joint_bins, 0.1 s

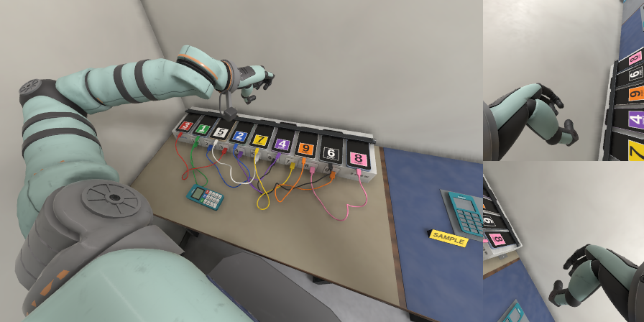R joints 40 79 -14 134 69 -75 57, 502 -254 1065, 48 -7 -88, 81 42 41, 15, tips 14 20 91, 14 59 91, 5 37 62. L joints 45 92 -25 135 65 -63 62, 500 265 1065, 48 8 -88, -82 41 -41, 15, tips 14 -20 91, 14 -59 92, 5 -36 62. Torso joints 217. Base. Head 35 46. Camera 139 46 1331, 45 40 -80, 57 -82 -9

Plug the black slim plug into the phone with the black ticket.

done
